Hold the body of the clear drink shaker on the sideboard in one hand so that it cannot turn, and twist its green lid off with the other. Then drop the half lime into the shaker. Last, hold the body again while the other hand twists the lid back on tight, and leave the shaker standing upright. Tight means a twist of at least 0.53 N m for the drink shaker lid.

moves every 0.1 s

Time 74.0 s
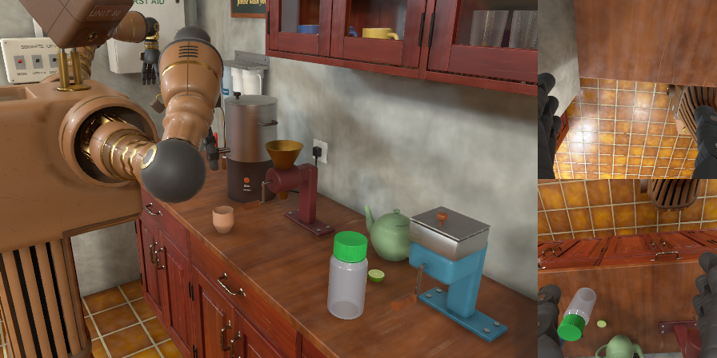C520 R459572485500600500444500583126t500425645i523574647m500574647r477574647e462555410 L374572738500600500556500417126t500576645i523426647m500426647r477426647e340519659

hold
R500498500e500498500 L500498500
R500493500e500494500 L500493500e500494500
R500488500e500488500 L500487500e500488500
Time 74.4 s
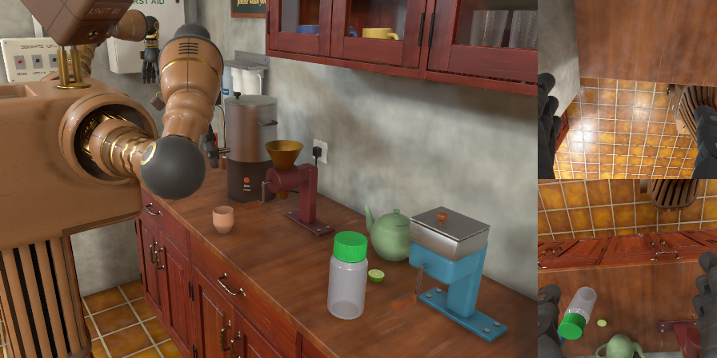C520 R460570485500600500444500583126t500425645i523574647m500574647r477574647e462554410 L375570738500600500556500417126t500576645i523426647m500426647r477426647e340518659

R499482500e498481499 L500482499e500483500
R499477500e487467494 L499478499e500479500
R499473500e460440486 L499473500e501477500
R499474500e465444489 L499474500e502478500
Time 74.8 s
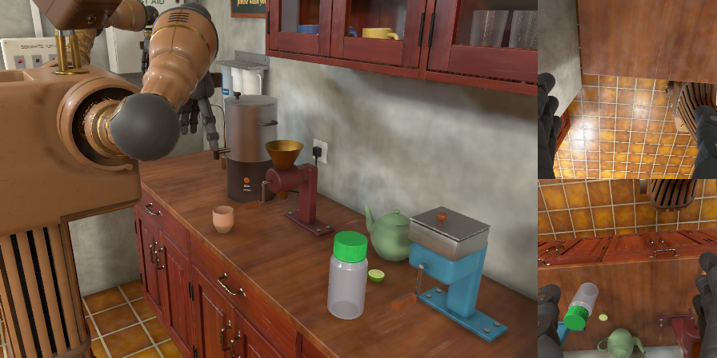C520 R460560485500600499444500583126t500425645i523574647m500574647r477574647e453537407 L375559738500600500556500417126t500576645i523426647m500426647r477426647e341509659

R498477500e490470498 L498478500e501479500
R500479501e502482500 L500480500e500480500
R503480501e501481500 L503480500e500479500
R502480500e501480500 L502479500e500479500
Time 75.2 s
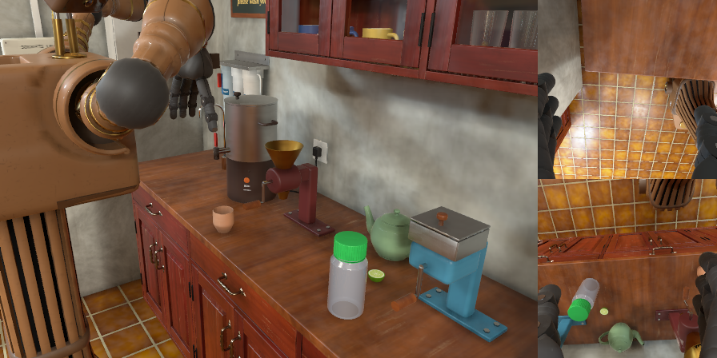C520 R460550485500600500444500583126t500425645i523574647m500574647r477574647e451525406 L375550738500600500556500417126t500576645i523426647m500426647r477426647e341499659

R499480499e502481500 L499479499e500479500
R498479500e501481500 L498479499e500480500
R498478500e497476499 L498479500e500480500
R500480500e502481500 L500480500e500480500
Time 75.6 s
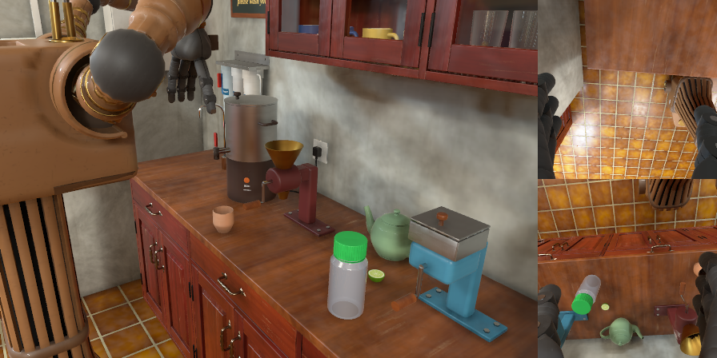C520 R459541485500600500444500583126t500425645i523574647m500574647r477574647e450515406 L374541738500600500556500417126t500576645i523426647m500426647r477426647e341490659

R501481500e504484501 L501481500e500480500
R501481500e502482500 L501480500e500480500
R500480500e499479500 L500479500e500480500
R499482500e519499505 L499481500e499480500
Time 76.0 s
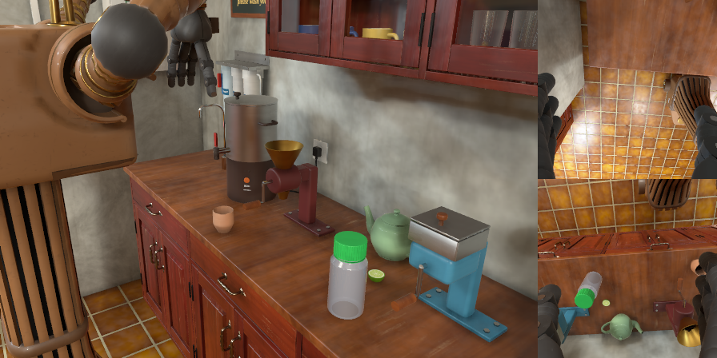C520 R460532485500600500444500583126t500425645i523574647m500574647r477574647e451507406 L375532738500600500556500417126t500576645i523426647m500426647r477426647e341481659

R499486500e544523516 L499487500e498482501
R501493500e530517512 L500494500e498490500
L502498500
hold
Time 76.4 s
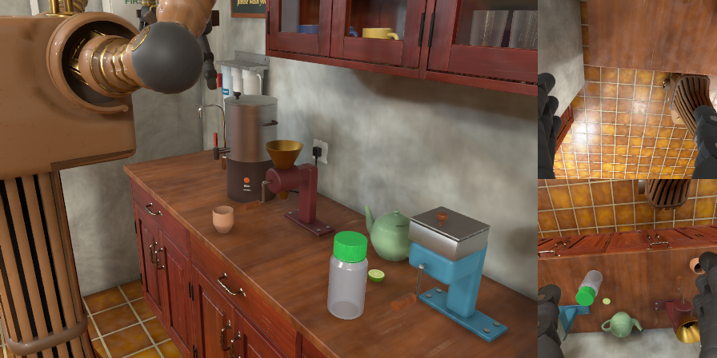C520 R460530485500600500444500583126t500425645i523574647m500574647r477574647e462513410 L375530738500600500556500417126t500576645i523426647m500426647r477426647e340476659

hold
R497498499
hold
R506501502500501502500t500503500
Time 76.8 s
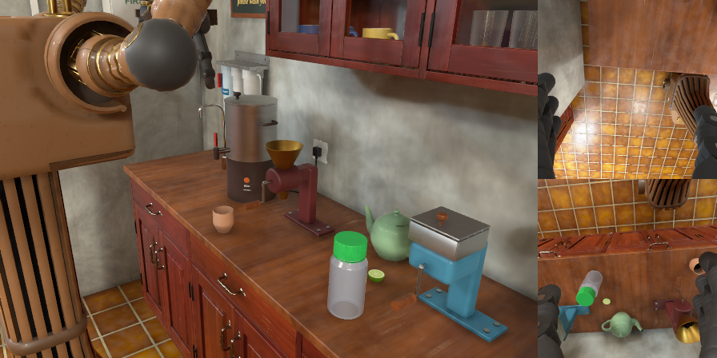C520 R459530485500600500444500583126t500425645i523574647m500574647r477574647e461512410 L374530738500600500556500417126t500576645i523426647m500426647r477426647e340476659

R517504506501504506500t500508503i500496501m500496501r500496501e508505504 L502500500
R527507509502508509500t500503500i500497500m500497500r500497500e518513509
R534511511502510512500t500506502i500496501m500496501r500496501e517517510
R538515511503511513500t500498498i500500499m500500499r500500499e508507505
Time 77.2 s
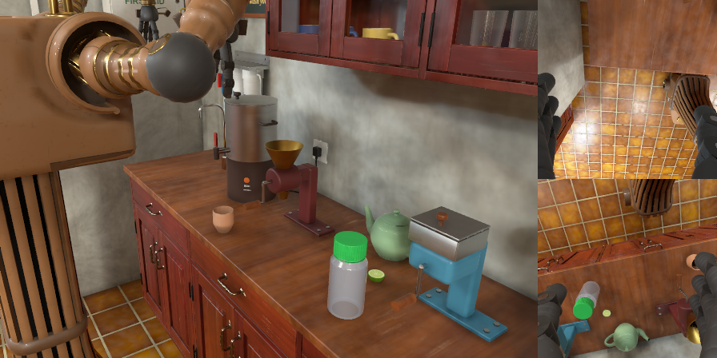C520 R472534490484599504456489589122t500431647i523570647m500570647r477570647e467517413 L375530738500600500556500417126t500576645i523426647m500426647r477426647e340476659

R540518510504512514500t500503501i500498501m500498501r500498501e502500502
R540520507505512514500t500512503i500493502m500493502r500493502e502500502
R539521505505512512500t500499500i500500499m500500499r500500499e500496500
R539522502506513512500t500505501i500498500m500498500r500497500e505507503
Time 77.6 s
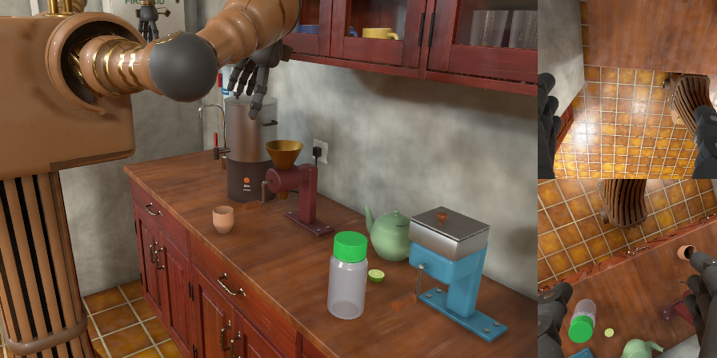C520 R489543492464592515477476594114t500435648i523567648m500567648r477567648e468516414 L374530738500600500556500417126t500576645i523426647m500426647r477426647e340476659

R539524500506514512500t500493497i500504498m500504498r500504498e506515503
R538526498507514512500t500501499i500499500m500499500r500499500e505517503
R535526495507513511500t500495497i500502499m500502499r500502499e501506500
R531526493508513510500e501496501
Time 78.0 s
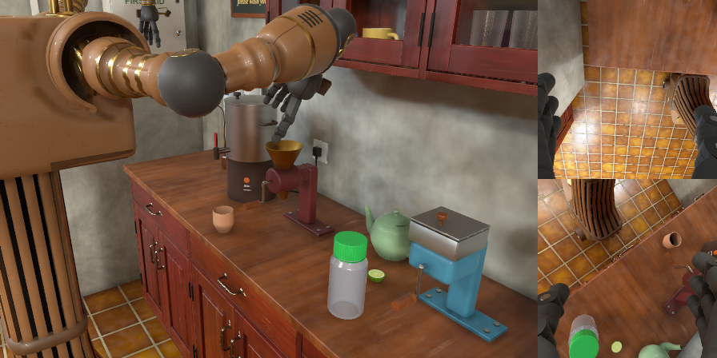C520 R505555491452581534503463593118t500432646i523568647m500568647r477568647e470522415 L375530738500600500556500417126t500576645i523426647m500426647r477426647e340476659

R529526491508514510500t500496499e502509501
R527527490508515511500e501516500
R525529489508515511500e500500499
R524530486508515510500e498495498
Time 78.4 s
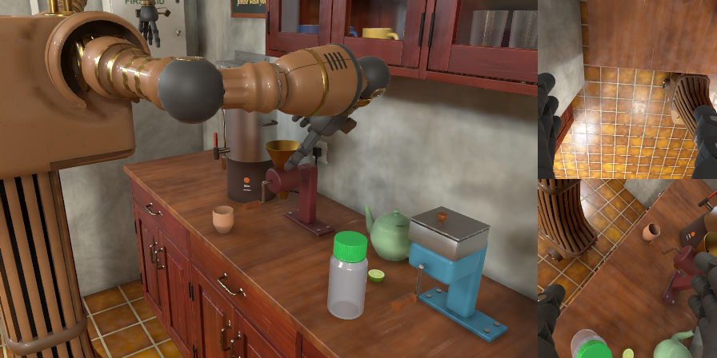C520 R516567487449567555530454584122t500429645i523569647m500569647r477569647e470525415 L375530738500600500556500417126t500576645i523426647m500426647r477426647e340476659

R522529484508516509500e501502500
R519528483508516509500e497521499
R516528483508516509500e494526498
R514529482509516508500 L498500499
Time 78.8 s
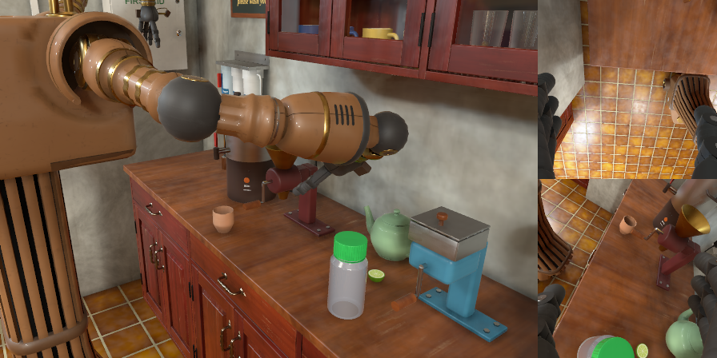C520 R525580480457551574556451567122t500429645i523569647m500569647r477569647e469532415 L374530738500600500556500417126t500576645i523426647m500426647r477426647e340476659

R512528481508517507500
R512529482508517508500 L500499500
R512529482508517508500 L501500501
R510530483508517507500 L502500500
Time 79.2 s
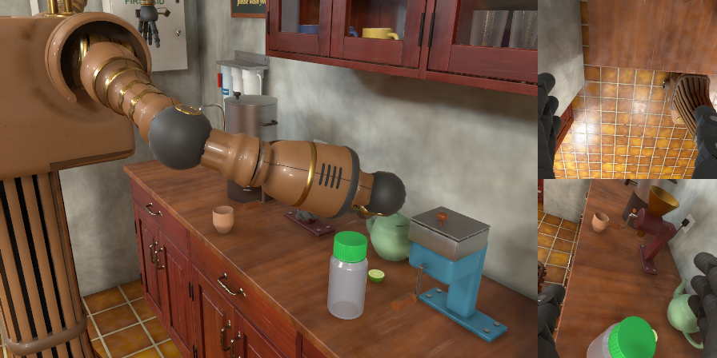C520 R530592472474536589576451542122t500429645i523569647m500569647r477569647e465543414 L374530738500600500556500417126t500576645i523426647m500426647r477426647e340476659

R508530483508518506500
R505530484508518506500
R503531485508517507500 L497499499
R502532486508517507500
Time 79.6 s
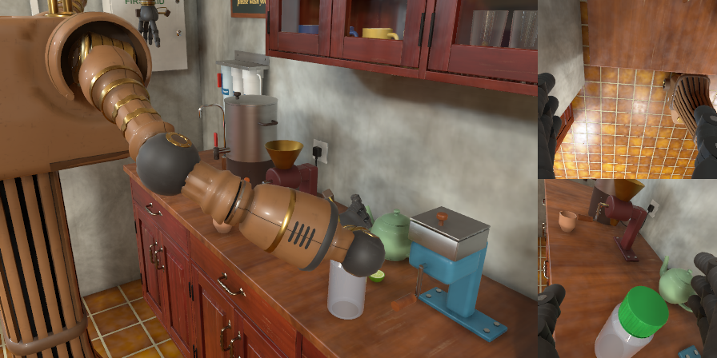C520 R533606465496522597589457514122t500429645i523569647m500569647r477569647e460553414 L374529737500600500556500417126t500576645i523426647m500426647r477426647e340476659

R501533489508518507500
R500534490508518507500
R499535492508517507500 L500500501
R497536494508517508500
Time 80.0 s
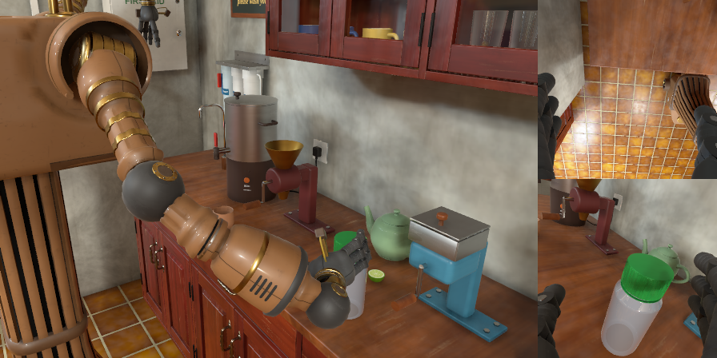C520 R534621461520511597593467484122t500429645i523569647m500569647r477569647e452566416 L374530738500600500556500417126t500576645i523426647m500426647r477426647e340476659

R496536497508517508500
R495536499508517508500
R494537501508517508500
R493537502508517508500 L500500500
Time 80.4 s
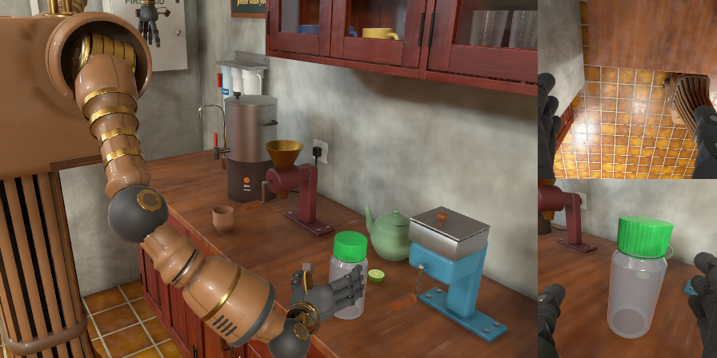C520 R532638461544503590589483457122t500429645i523569647m500569647r477569647e443578420 L374530738500600500556500417126t500576645i523426647m500426647r477426647e340476659

R493537503508517508500
R493536505507516508500
R494530505506513507500
R495522504504510506500
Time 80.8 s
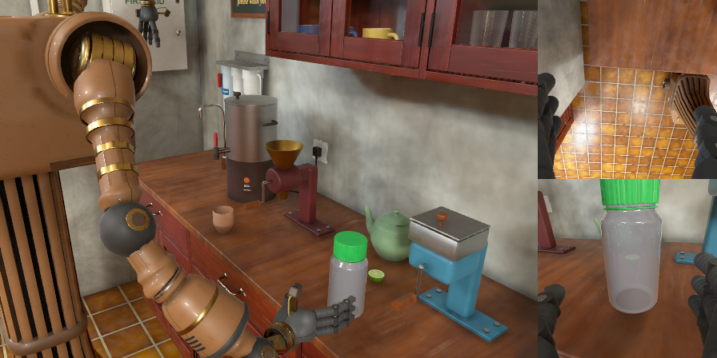C520 R529652462563500578578498437122t500429645i523569647m500569647r477569647e436589427 L374530738500600500556500417126t500576645i523426647m500426647r477426647e340476659

R497513502502506503500
hold
hold
R500499500
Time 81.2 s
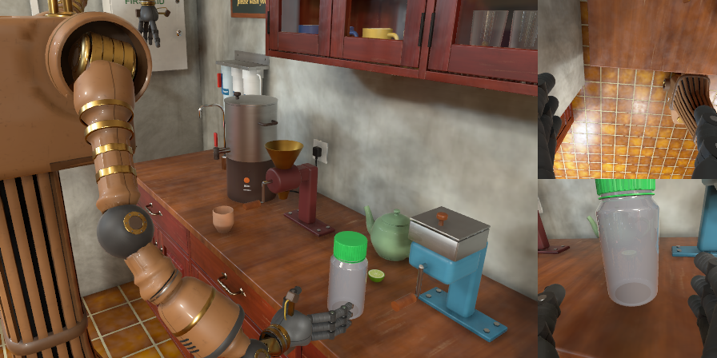C520 R529654462565500576576500435122t500429645i523569647m500569647r477569647e434591429 L374530738500600500556500417126t500576645i523426647m500426647r477426647e340476659

R501499501t500504500i500496500m500496500r500496500
R507500507t500505500i500495500m500495500r500495500
R514500515t500505500i500495500m500495500r500495500
R520501522i500495500m500495500r500495500 L500500500
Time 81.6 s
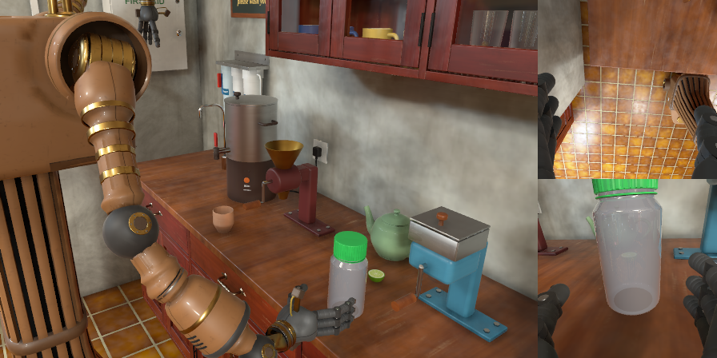C520 R533654467565500576576499435112t500434645i523564647m500564647r477563647e436592431 L374530738500600500556500417126t500576645i523426647m500426647r477426647e340476659

R524502526500501501500t500502500i500495500m500495500r500495500
R523502525t500502500i500495500m500495500r500495500
R520502521t500503500i500495500m500495500r500495500
R516502517t500503499i500495500m500495500r500495500
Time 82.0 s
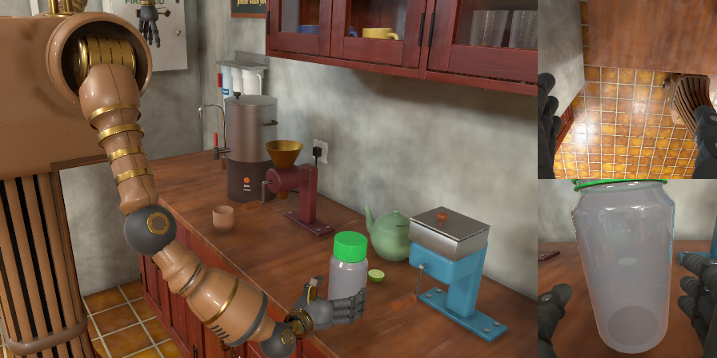C520 R543655478566500575575500434104t500436645i523558647m500558647r477558647e442596439 L374530738500600500556500417126t500576645i523426647m500426647r477426647e340476659

R513501514t500504499i500495500m500495500r500495500
R509500510t500504500i500495500m500495500r500495500
R506500506500500500500t500504500i500495500m500495500r500495500
Rt500504500i500495500m500495500r500495500 L499499499
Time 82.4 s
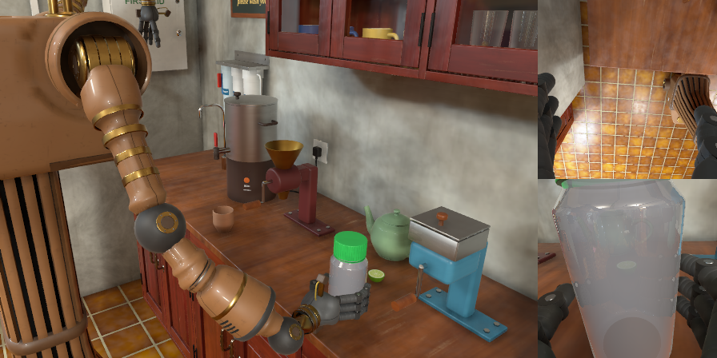C520 R547656481566500575575500434094t500440645i523552647m500552647r477552647e446597444 L375530737500600500556500417126t500576645i523426647m500426647r477426647e340476659

Rt500505500i500495500m500495500r500495500 L499500500
Rt500505500i500495500m500495500r500495500
Rt500505500i500495500m500495500r500495500
Rt500505500i500495500m500495500r500495500 L499499500
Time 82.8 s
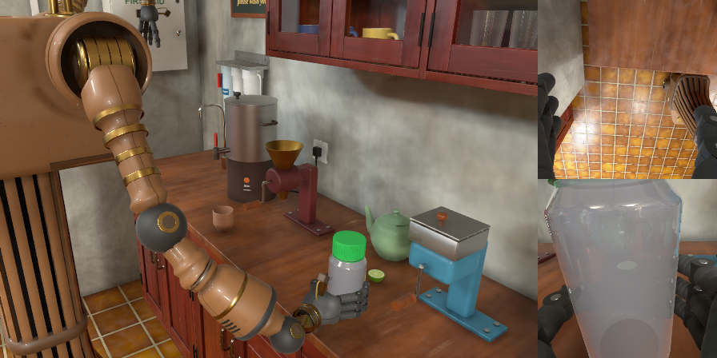C520 R547656482566500575575500434084t500445645i523547646m500547646r477547646e446597444 L374530738500600500556500417126t500576645i523426647m500426647r477426647e340476659

Rt500503500i500495500m500495500r500495500
Rt500505500i500498500m500498500r500498500
Rt500517500i500493500m500493500r500493500 L501500499
Rt500529498i500487499m500487499r500487499
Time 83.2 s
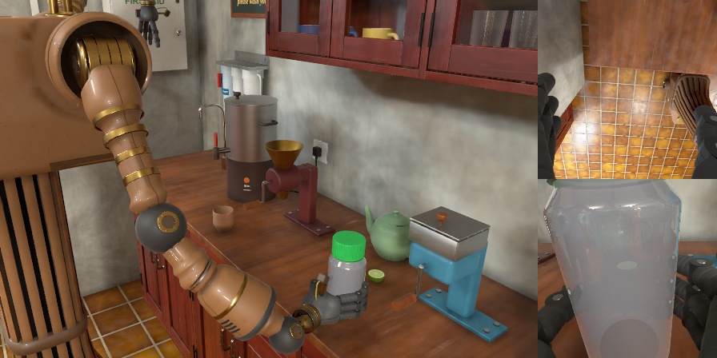C520 R547656481566500575575500434081t500447645i523546646m500546646r477546646e446597444 L374530738500600500556500417126t500576645i523426647m500426647r477426647e340476659

Rt500532497i500485499m500485499r500485499
Rt500533496i500481498m500482498r500481498
R500500500m500481498
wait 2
R500495499 L502506491498502499500t500492500i500508500m500508500r500508500
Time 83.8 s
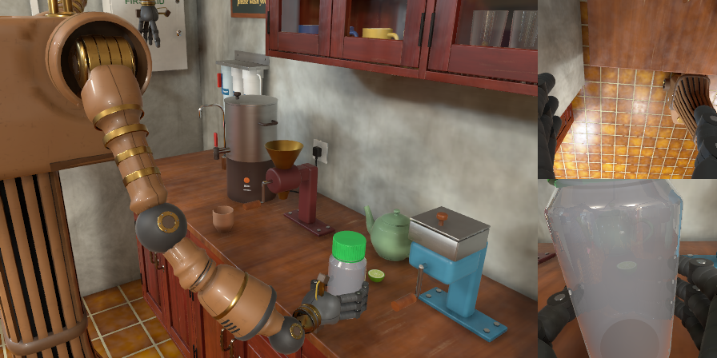C520 R547656481566500575575500434080t500448645i523546646m500545646r477545646e446597444 L375530737500600500556500417126t500576645i523426647m500426647r477426647e340476659

R499490498499500499500 L505513480497504497500t500488500i500512500m500512500r500512500
R492484500496500498500 L508519471495505496500t500489500i500511500m500511500r500511500
R481481503493499497500 L508522464494506495500t500495502i500501501m500501501r500501501
R469482510491498496500 L509525462494507495500t500502500i500502500m500502500r500502500
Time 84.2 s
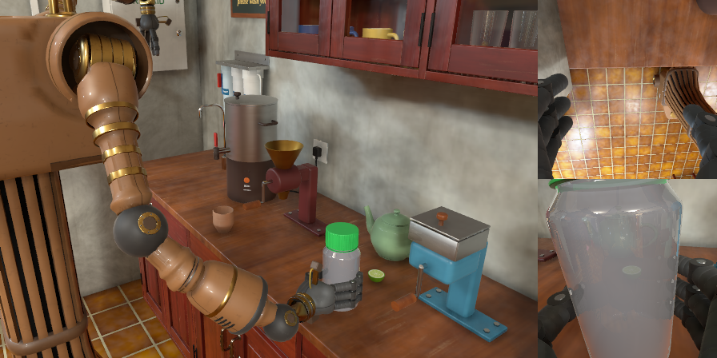C520 R541649483565504576576492435080t500448645i523545646m500545646r477545646e439593434 L378539723506600492548490413111t500565646i523436647m500436647r477436647e329476657

R462486516490498497500 L513527463494507495500t500500499
R457490521490498498500 L516529465493507495500
R456492524490497499500 L516531466493507495500t500497499
R455493525489497501500 L514532465493507495500t500490502i500504501m500504501r500504501
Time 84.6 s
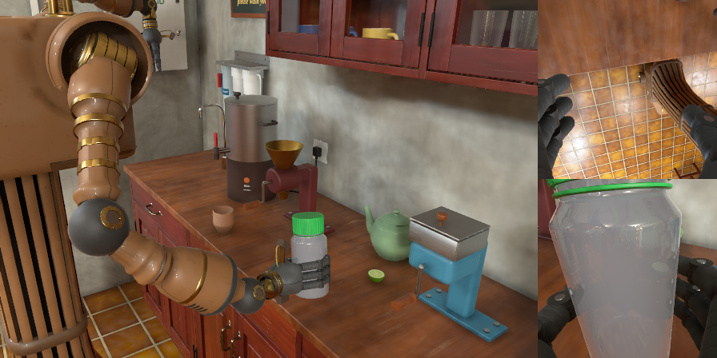C520 R523645492563516576578481440080t500448645i523545646m500545646r477545646e426584420 L385553707511598482537479410107t500564645i523439647m500439647r477439647e319482658

R453493524488497501500 L511532465493507495500t500498500i500500499m500500499r500500499
R453493524488497502500 L508533465493506495500t500495501i500502500m500502500r500502500
R454493525487496504500 L508534465493506495500t500502499i500498499m500498499r500498499
R457495524486495506500 L507533465493506495500
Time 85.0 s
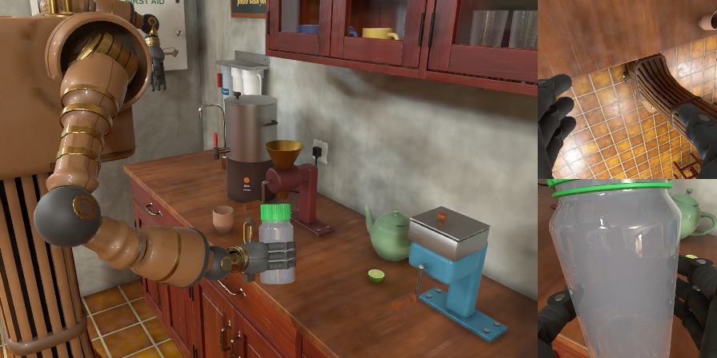C520 R502643503558534574581473448080t500448645i523545646m500545646r477545646e418575411 L390567691515594470526467409103t500560646i523440647m500440647r477440647e313492660

R463498523485495507500 L507533467494505496500t500503499
R467501522485493508500 L507534467494504496500
R468503520486491509500 L507534466494505495500
R469504517487489509500 L506533465494505494500
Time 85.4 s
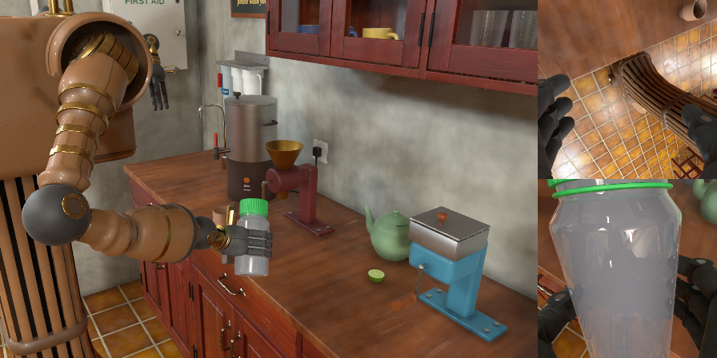C520 R486645512545557569589474463080t500448645i523545646m500545646r477545646e414574410 L393583676519590460516457411106t500563645i523439646m500439646r477439646e308506662

R470504515488488509500 L505533464494505494500
R470505514489488509500 L505532462494505494500e485560496
R471507513490487508500 L506532461495505494500e487552495
R471508513491486508500 L506531461495505493500e495521497
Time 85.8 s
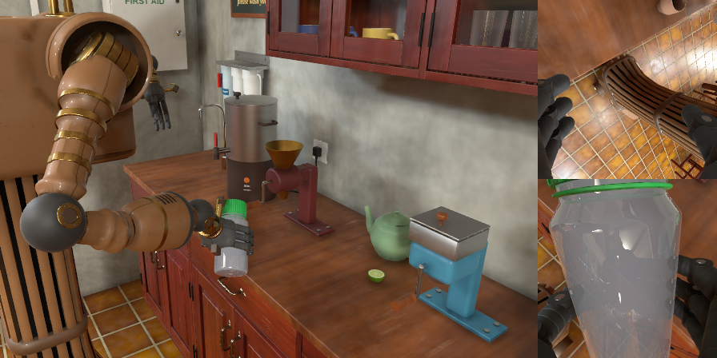C520 R472648519524572565597481486080t500448645i523545646m500545646r477545646e410579414 L396597659524584451505449414106t500563645i523439646m500439646r477439646e303528661

R470508513492485509500 L502530461494504493500e499498500
R469510511493485509500 L502528459494504493500e491536490
R470511512493485508500 L503527459495505493500
R469512514493485509500 L504526459495505492500
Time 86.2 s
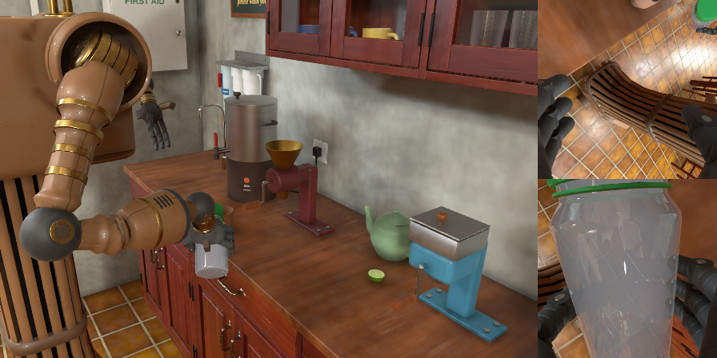C520 R457653524499581559599493510080t500448645i523545646m500545646r477545646e402590425 L397610640529576442493442419106t500563645i523439646m500439646r477439646e299543656

R469513514493485509500 L503527459494504492500
R469515514493486510500 L504526458494504493500
R469515515494486510500 L504525456495504493500
R470514516494486510500 L504524456496504493500
